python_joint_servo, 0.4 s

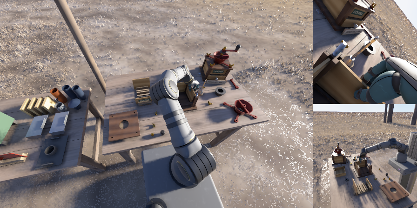R joints -20 61 -53 81 10 46 75, 531 -222 891, -1 -1 -100, -4 -100 1, 5, tips 12 31 105, 18 47 105, 3 48 106. Torso joints 563. Base. Head -11 54. Camera 11 144 1526, 57 -12 -81, -20 -98 0
arm.servo_j([-0.357, 1.057, -0.930, 1.420, 0.175, 0.808, 1.308])
arm.gripper.move(0.005)
arm.move_thumb(0.012, 0.031, 0.105)
arm.move_index(0.018, 0.047, 0.105)
arm.move_middle(0.003, 0.048, 0.106)
torso.move(0.563)
base.move(0.000, 0.000, 0.000)
head.move(-0.200, 0.948)

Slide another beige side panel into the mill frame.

arm.servo_j([-0.382, 0.984, -0.952, 1.431, 0.145, 0.838, 1.261])
arm.gripper.move(0.017)
arm.move_thumb(0.012, 0.023, 0.105)
arm.move_index(0.018, 0.055, 0.105)
arm.move_middle(0.003, 0.055, 0.106)
head.move(-0.200, 0.945)
